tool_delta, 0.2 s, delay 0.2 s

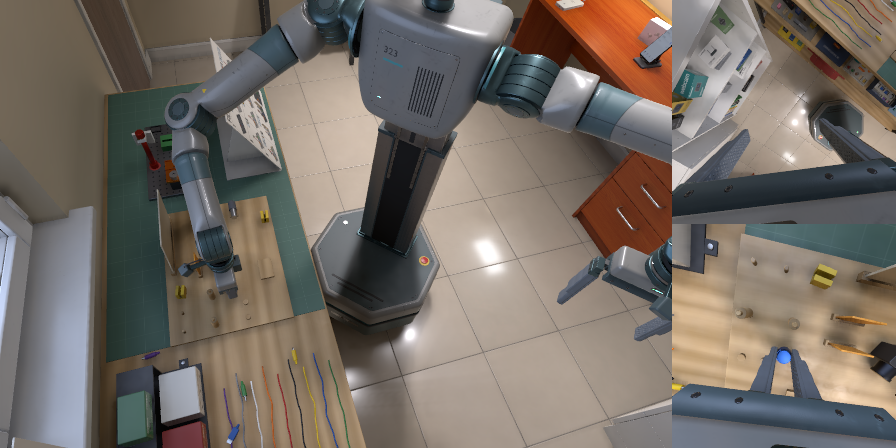R -241 1124 496, 0 100 0, -32 0 95, 25. L 520 711 280, 0 100 0, -87 0 48, 128. Base. Camera 1928, 4 84 54, 100 -5 0

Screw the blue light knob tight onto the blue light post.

R480586455500500437475 L500500500500500500500 B500500500
